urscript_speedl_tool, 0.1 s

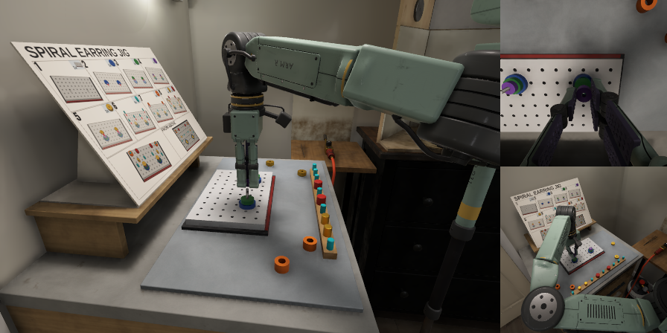R -5 243 534, 1 100 0, -14 0 -99, 19. Base. Camera 345, 0 38 92, 100 1 0

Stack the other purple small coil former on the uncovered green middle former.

speedl(in_tool([-0.004, 0.000, 0.000, 0.00, 0.00, 0.00]), a=5)
rq_move(254)
set_base([0.000, 0.000, 0.00])
